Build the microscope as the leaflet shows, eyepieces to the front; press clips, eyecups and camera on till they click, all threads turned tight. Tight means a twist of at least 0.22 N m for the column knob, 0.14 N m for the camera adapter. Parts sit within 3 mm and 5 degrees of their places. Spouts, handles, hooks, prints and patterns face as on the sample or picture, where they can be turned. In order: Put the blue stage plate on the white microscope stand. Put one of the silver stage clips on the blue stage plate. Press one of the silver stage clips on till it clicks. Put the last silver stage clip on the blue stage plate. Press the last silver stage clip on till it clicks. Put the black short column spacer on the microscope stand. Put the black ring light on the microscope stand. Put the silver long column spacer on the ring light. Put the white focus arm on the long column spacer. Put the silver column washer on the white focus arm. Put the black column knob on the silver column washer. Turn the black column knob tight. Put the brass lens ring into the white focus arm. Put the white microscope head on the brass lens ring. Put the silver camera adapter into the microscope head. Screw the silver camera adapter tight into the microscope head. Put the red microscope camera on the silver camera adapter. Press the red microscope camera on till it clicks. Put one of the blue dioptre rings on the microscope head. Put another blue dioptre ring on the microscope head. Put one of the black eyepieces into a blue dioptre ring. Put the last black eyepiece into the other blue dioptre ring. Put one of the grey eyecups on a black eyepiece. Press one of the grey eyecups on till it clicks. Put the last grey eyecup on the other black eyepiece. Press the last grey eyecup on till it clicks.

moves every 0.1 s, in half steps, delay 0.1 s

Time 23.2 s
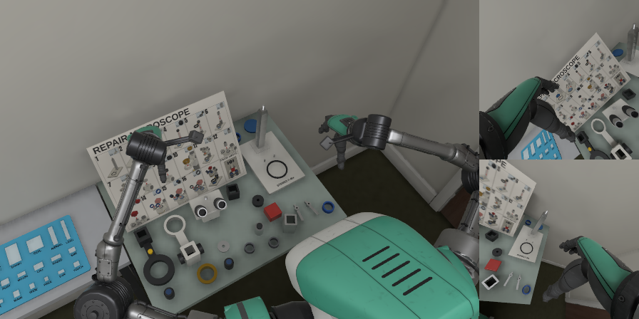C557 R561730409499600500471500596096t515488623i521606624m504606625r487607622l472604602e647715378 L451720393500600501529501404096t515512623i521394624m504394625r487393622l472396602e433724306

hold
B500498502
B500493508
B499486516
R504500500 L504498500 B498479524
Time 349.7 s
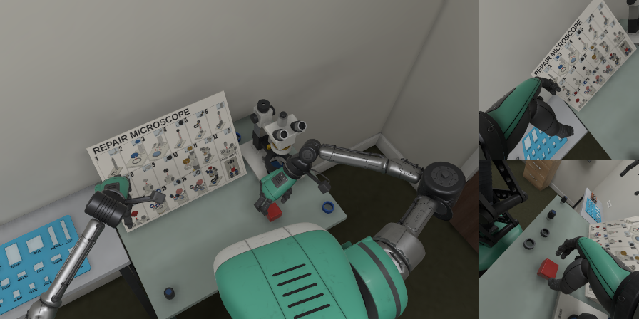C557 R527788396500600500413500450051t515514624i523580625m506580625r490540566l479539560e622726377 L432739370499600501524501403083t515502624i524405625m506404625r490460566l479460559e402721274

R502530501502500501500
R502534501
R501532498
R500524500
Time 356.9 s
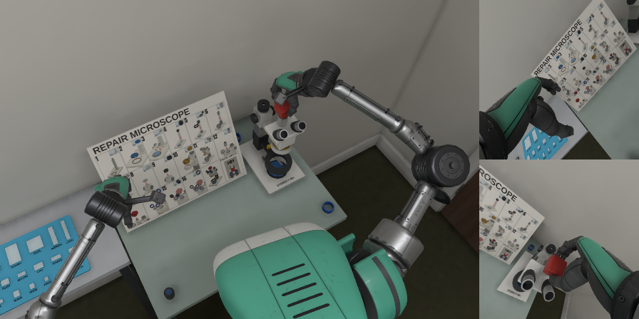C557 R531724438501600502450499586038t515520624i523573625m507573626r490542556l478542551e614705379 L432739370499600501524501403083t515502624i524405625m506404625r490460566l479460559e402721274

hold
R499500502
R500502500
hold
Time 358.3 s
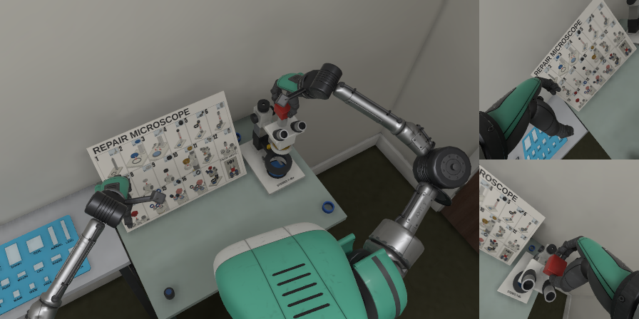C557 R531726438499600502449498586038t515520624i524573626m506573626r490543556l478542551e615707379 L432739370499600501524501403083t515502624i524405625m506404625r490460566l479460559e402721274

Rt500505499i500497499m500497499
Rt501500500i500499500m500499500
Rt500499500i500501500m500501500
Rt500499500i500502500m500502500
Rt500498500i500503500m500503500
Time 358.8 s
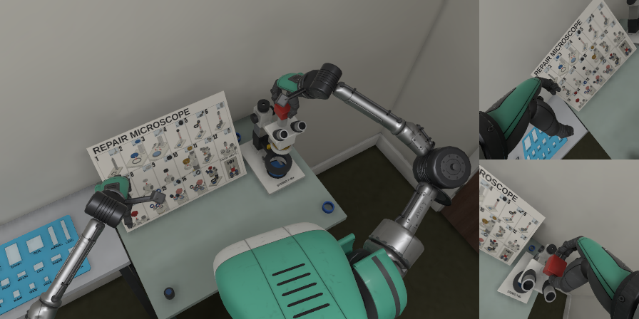C557 R531726438499600502449498586041t515519624i524574626m506574626r490543556l478542551e615707379 L432739370499600501524501403083t515502624i524405625m506404625r490460566l479460559e402721274

Rt500498500i500503500m500503500
Rt500497500i500504500m500503500
Ri500502500r500498503l501498503
Rr500498506l501497504
Rr500499504l500499504
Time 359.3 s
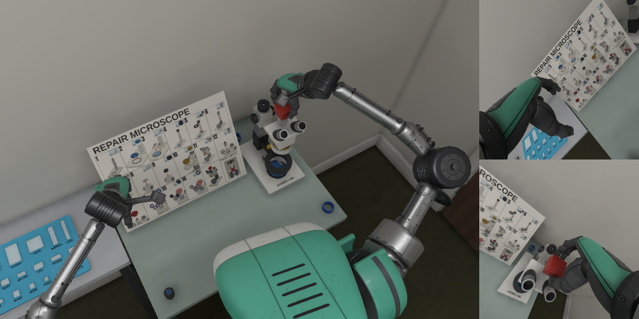C557 R531726438499600502449498586047t515516624i524578625m506578626r490542557l478542551e615707379 L432739370499600501524501403083t515502624i524405625m506404625r490460566l479460559e402721274

R500498500r500500503l500499502
R501492498r500500502l500500502
R501482498
R500474500r500500502l501500502
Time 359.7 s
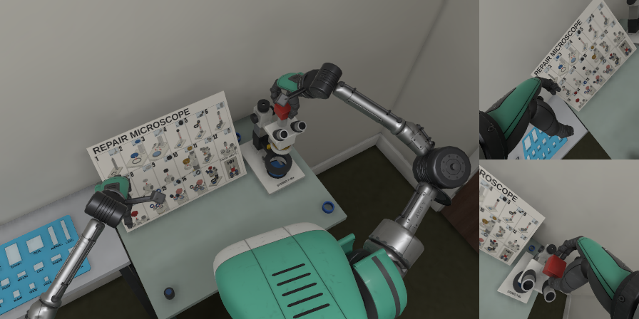C557 R531725438499600502449498586048t515515624i524578625m506578626r490541561l478540555e614707379 L432739370499600501524501403083t515502624i524405625m506404625r490460566l479460559e402721274

R500472500r500500502
R501480498498500499500r500500502l500500502
R499488497r500500502l500500502
R498494499498500499500
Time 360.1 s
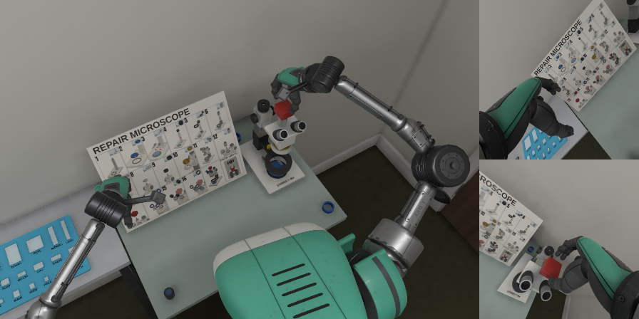C557 R531720438499600502449498586048t515515624i524578625m506578626r490541564l479540557e613705379 L432739370499600501524501403083t515502624i524405625m506404625r490460566l479460559e402721274

Rr500499501
R502500501r500499501
Rt500506500i500494500m500494500
Rt500511500i500489500m500488500
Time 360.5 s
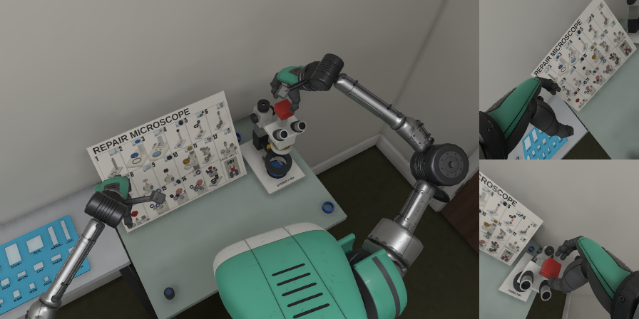C557 R531719438500600501449499586048t515515624i524578625m506578626r490540566l478540559e612704379 L432739370499600501524501403083t515502624i524405625m506404625r490460566l479460559e402721274

Rt500512500i500488500m500487500
Rt500511500i500489500m500494500
Rt500503500i500494500m500495499
Rt500503500
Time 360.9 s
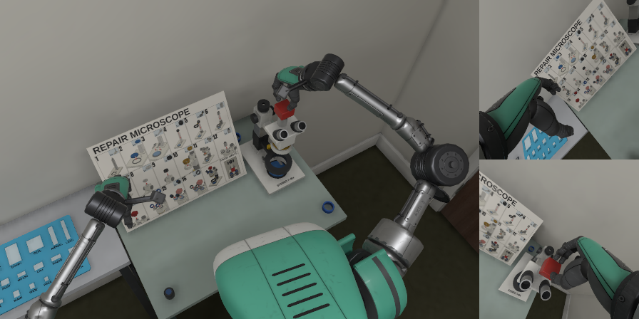C557 R531719438500600501449499586023t515527624i524566626m506566626r490540566l478540559e613704379 L432739370499600501524501403083t515502624i524405625m506404625r490460566l479460559e402721274

Rt500503499i500497499m500496499
Rt501516495i499492497m500492497r500501498l501500499
Rt500502500i500498500m500499500r500501500l501499500
Rt501511497i499495499m500496498r500500499l500500499
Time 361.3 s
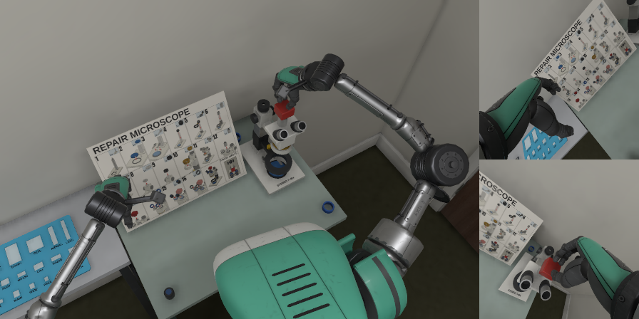C557 R531720438500600501449499586016t515531624i524562625m506562625r490540566l478540559e613704379 L432739370499600501524501403083t515502624i524405625m506404625r490460566l479460559e402721274

Rt499493503i501505502m500504502r500500501l500500501
Rl500500501
Rr500500501
hold
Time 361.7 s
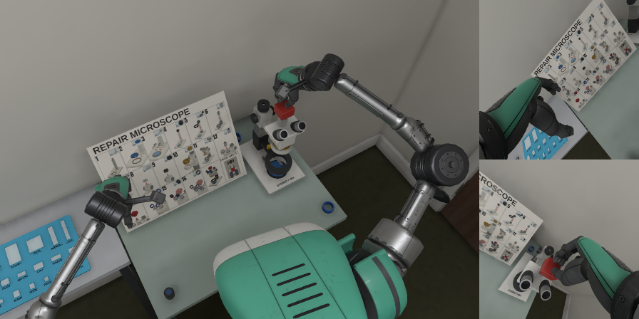C557 R531719438500600501449499586008t515537623i523559625m506560624r490540565l479539559e613704379 L432739370499600501524501403083t515502624i524405625m506404625r490460566l479460559e402721274

Rt500499500
R500506500
R500516500
R500522500
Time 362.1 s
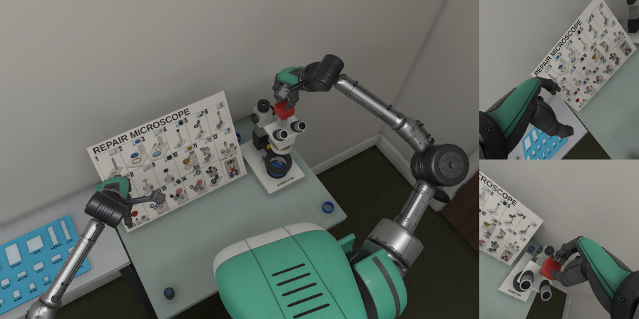C557 R531720438500600501449499586016t515531625i524563626m506562625r490540566l479539560e613704379 L432739370499600501524501403083t515502624i524405625m506404625r490460566l479460559e402721274

R500518500
R500522500
R499524502
Ri499499499
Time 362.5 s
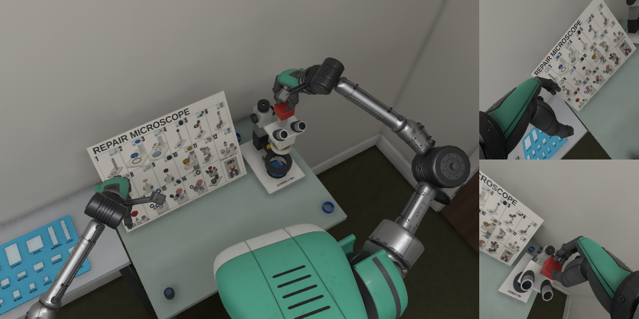C557 R531721438499600502449498586016t514532624i524563626m506562625r490540566l479539560e613705379 L432739369499600501524501403083t515502624i524405625m506404625r490460566l479460559e402721274

R501524503
Rt501500500
R501524504
Ri500499500m501501501
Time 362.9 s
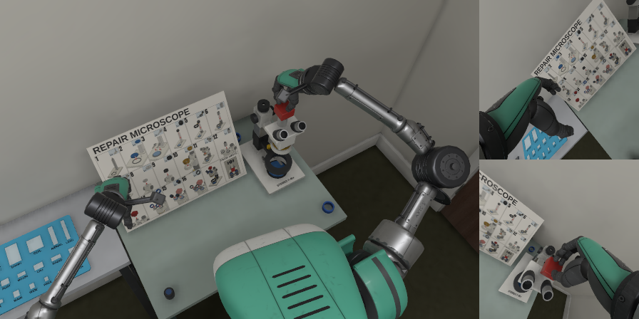C557 R531721438499600502449498586016t514531624i523563625m506562625r490540566l479539560e613706379 L432739369499600501524501403083t515502624i524405625m506404625r490460566l479460559e402721274

Rt502500500
hold
R501526503
R501530503
R501532503t501501500m500501500
R501534503t501507498i499497499m500498499r500500499l500500499
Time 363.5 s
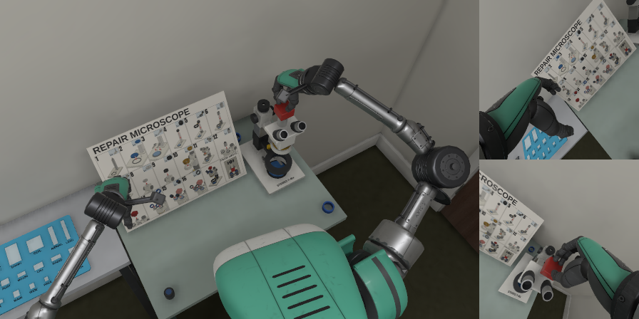C557 R531722438499600502449498586016t515531624i524563625m507561625r490540566l479539560e614706379 L432739369499600501524501403083t515502624i524405625m506404625r490460566l479460559e402721274

R502536505t501514496i499494498m499494498r500500497l501500497
Rt502520493i499491497m499491497
Rt503524491i498488496m499491496r500500497
Rt502515495i499493498m500495498r500500497l501500497
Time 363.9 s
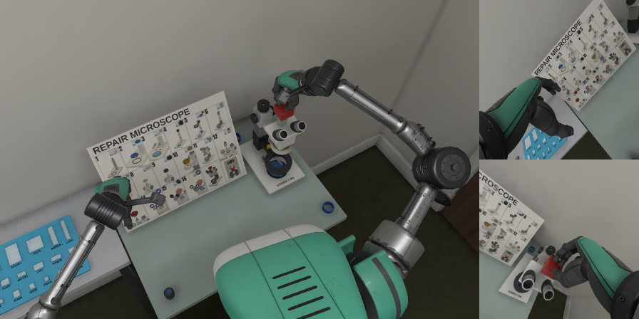C557 R531722437499600502449498586002t515540621i523559623m506556623r490540564l479539557e614706379 L432739369499600501524502403083t515502624i524405625m506404625r490460566l479460559e402721274

Rt501506498i500500501m500499500
Rt501502500i500501502m500502501r500500497
Rt500498501i501502502m500504501r500500497l500500498
R500506506498500499500t500494503i501505503m501505502l500500498
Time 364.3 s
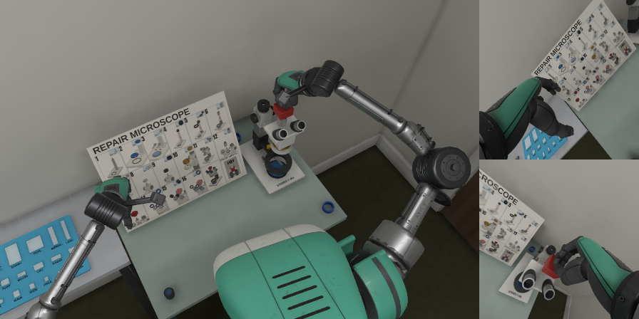C557 R531723437498600502449498586000t516545619i522553621m506553622r490540561l479539555e614706379 L432739369499600501524502403083t515502624i524405625m506404625r490460566l479460559e402721274

R500512506497500497500t500493503i501506503m501505502r500501498l500501498
R498512506t500493503i501506503m500504502
R501504503t500493502i501506502r499502500l500501500
R501496503t500493502r499501502l500500502
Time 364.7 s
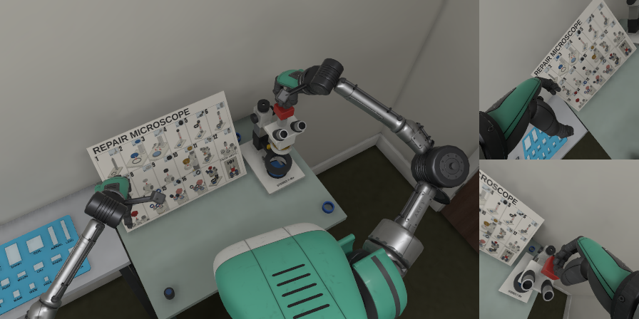C557 R531722438499600501449499586000t516542621i523554623m506558623r491541558l479540552e613706379 L432739370499600501524501403083t515502624i524405625m506404625r490460566l479460559e402721274

R499492502t499494502i501506502m500502501r500500503l500500503
R499490502
Rt500496501i500503501m501502501r500500504l500500504
hold
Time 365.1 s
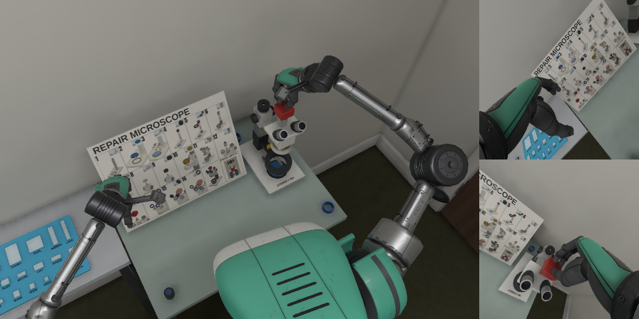C557 R531721439500600500449500586011t515535624i524561625m506560624r490541561l479540555e613705379 L432739370499600501524501403083t515502624i524405625m506404625r490460566l479460559e402721274

Ri500501500r500500503
Rm500501500r500500502l500500502
R500500500 L500500500
R500496500r500499501
R501490498t500498500i500501500m500501500r500499501l501499501
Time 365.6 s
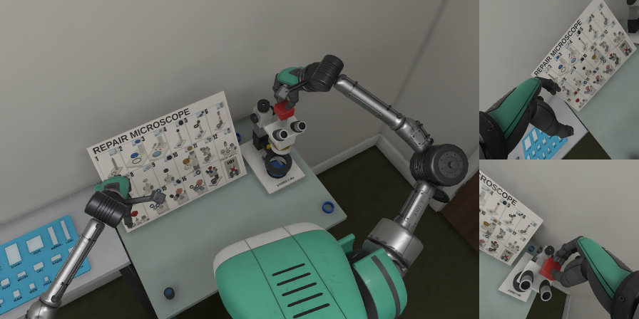C557 R531720438500600500449499586015t515532624i524562625m507562625r490541565l478540559e613705379 L432739370499600501524501403083t515502624i524405625m506404625r490460566l479460559e402721274

R510486491500496500500t500496500i500504500m500504500
R524486481500488500500t500498500i500501500m500501500
R542490464500480500500t500494500i500506500m500506500
R558496450500472500500t500499500i500501500m500501500
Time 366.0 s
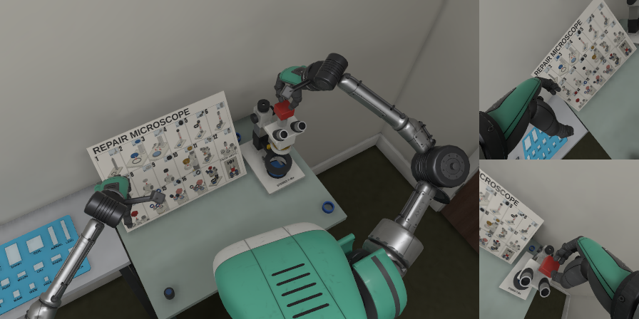C557 R533718436500600501446499584020t515529624i524565625m507565625r490540566l479539560e614706378 L432739370499600501524501403083t515502624i524405625m506404625r490460566l479460559e402721274

R564506444500466500500t500494500i500507500m500506500
R564516444500462500500t500499500i500501500m500501500
R561532447498462499500t500493500i500506500m500506500
R554550453498462499500t500492500i500507500m500508500
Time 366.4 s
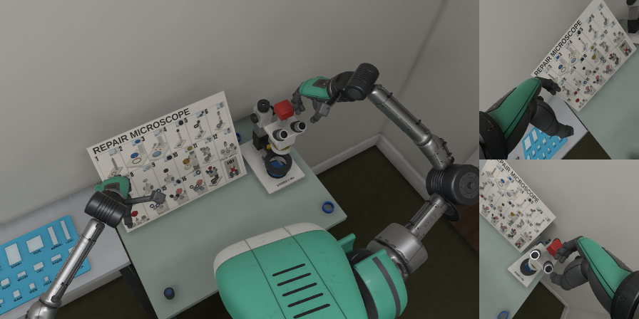C557 R546719425500600502428499569029t515525624i524570625m507569625r490540566l479539560e625716372 L432739370499600501524501403083t515502624i524405625m506404625r490460566l479460559e402721274

R545566461498460499500
R537580466498460499500
R531590471498460499500
R530598474498462499500i500501500e521554457
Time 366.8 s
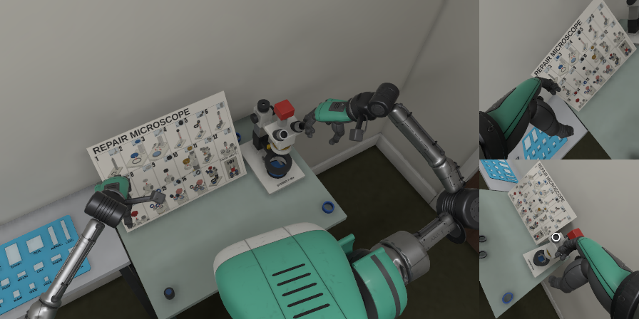C557 R555730417500600501413499549043t515518624i524576625m507576625r490540566l479539560e634728362 L432739370499600501524501403083t515502624i524405625m506404625r490460566l479460559e402721274

R527600476498462499500e518550460
R527598476500460500500e513544462
R527598476500460500500
R527598476500462500500
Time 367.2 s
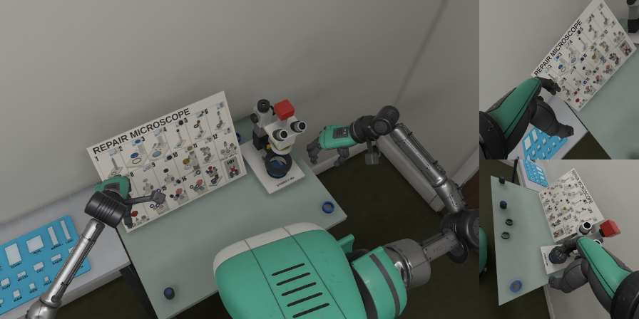C557 R562754411500600501402500518045t515517624i524577625m507577625r490540566l479539560e638739353 L432739370499600501524501403083t515502624i524405625m506404625r490460566l479460559e402721274

R527598476500462500500
R527598476500462500500e505520474
R527594478498464499500e501518484
R524588479500466500500
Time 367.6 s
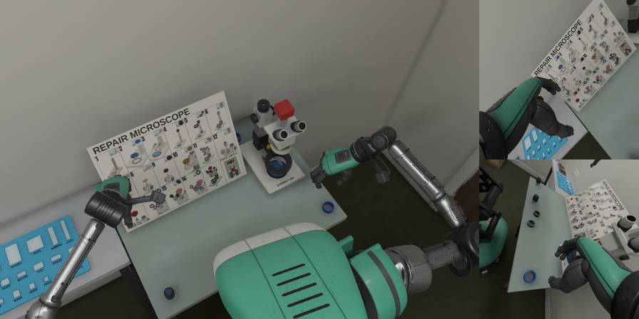C557 R568775406500600501400500490045t515517624i524577625m507577625r490540566l479539560e640744346 L432739370499600501524501403083t515502624i524405625m506404625r490460566l479460559e402721274

R519574483500474500500
R511558491500486500500
R503538497501494498500
R501522498
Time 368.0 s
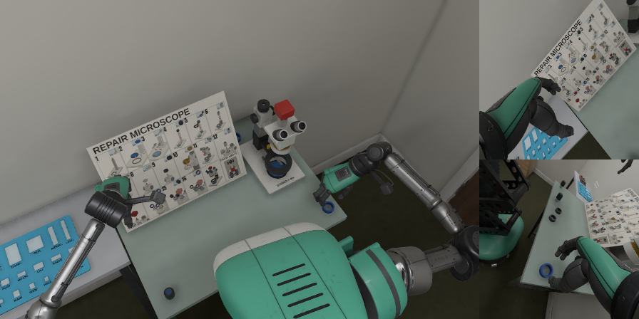C557 R572791403500600500404500472045t515517624i524577625m507577625r490540566l479539560e640745344 L432739370499600501524501403083t515502624i524405625m506404625r490460566l479460559e402721274

R500508500
hold
hold
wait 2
R500504500
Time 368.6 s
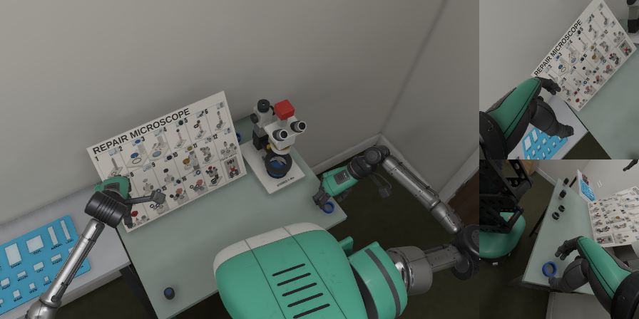C557 R572794403500600500404501471045t515517624i524577625m507577625r490540566l479539560e641744345 L432739370499600501524501403083t515502624i524405625m506404625r490460566l479460559e402721274

R500510500
R502518501e501490503
R503524499e501488503
R501528498e501490503
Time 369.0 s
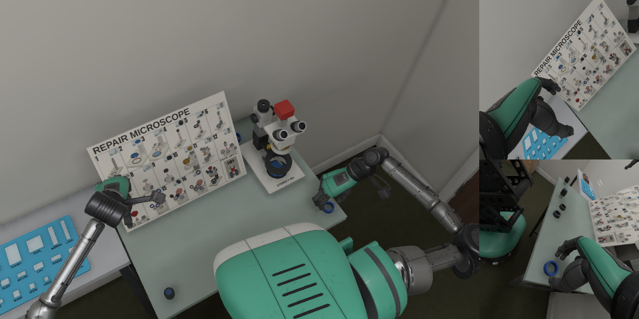C557 R572797403500600500404501471045t515517624i524577625m507577625r490540566l479539560e641744345 L432739370499600501524501403083t515502624i524405625m506404625r490460566l479460559e402721274

R500526500e501492504
R500520500e501490504
R500510500e501490503
R500502500
